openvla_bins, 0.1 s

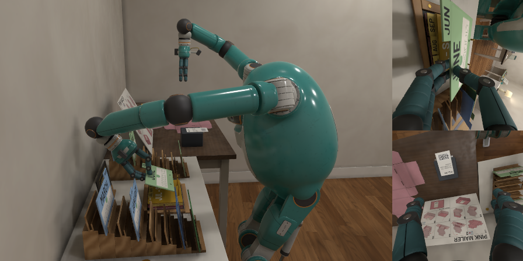R -59 -266 1650, -1 96 28, -2 28 -96, 126, tips 0 -75 146, 12 74 147, -12 74 147. L -163 145 1165, 70 66 27, 70 -70 -12, 0, tips 0 -1 142, 12 -14 150, -12 -14 150. Base. Camera 576, 1 -96 -28

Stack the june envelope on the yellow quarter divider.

128 128 128 128 128 128 255 128 128 128 128 128 128 128 128 128 131 126 127 130 128 128 0 128 128 128 128 128 128 128 128 128 128 128 128
